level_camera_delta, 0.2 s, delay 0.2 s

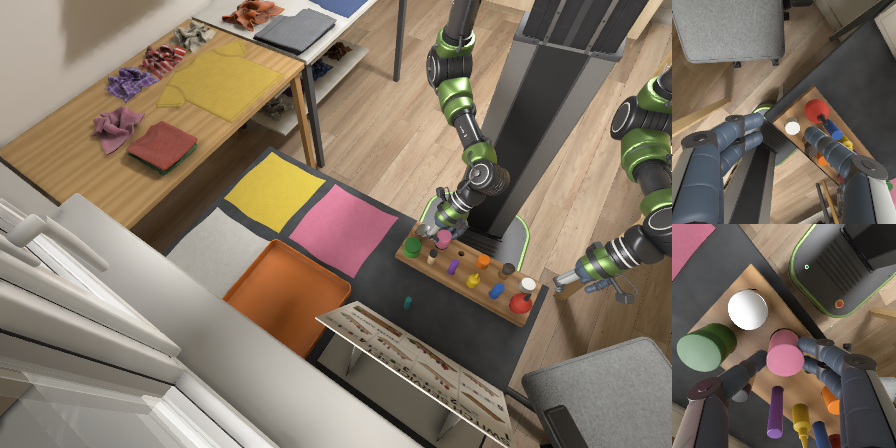R 248 927 511, 1 100 -2, 94 0 34, 31, tips 0 -25 145, 12 23 147, -12 24 147. L 487 813 309, 0 100 0, -99 0 -12, 45, tips 0 31 145, 12 -31 146, -12 -31 146. Base. Camera 1000, -6 85 52, 100 7 0

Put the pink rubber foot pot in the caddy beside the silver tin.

R500510501500500500485t500510497i500491497m500491498 L500500500500500500501t500501500i500501500m500501500
